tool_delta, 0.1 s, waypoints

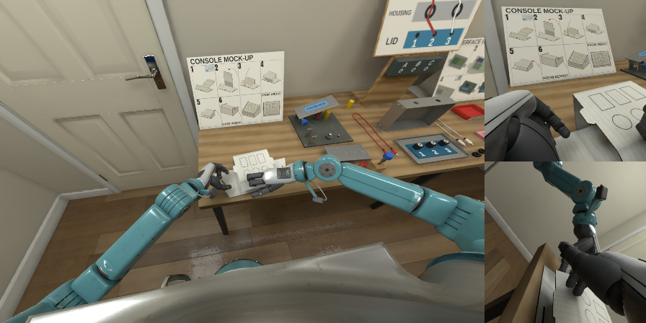R 69 515 274, -35 90 24, -94 -34 -7, 0, tips 64 96 80, 23 80 105, 5 84 112. L -56 516 297, 62 76 19, 19 9 -98, 27, tips 15 -17 125, 16 -75 125, 6 -43 75. Base. Head -10 54. Camera 1373, 0 81 59, 100 0 0

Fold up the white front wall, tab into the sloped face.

R500500500t500500500i500500500m500500499 L503504507499508492492t500493499i500507499m500500498 B500500500 E502499
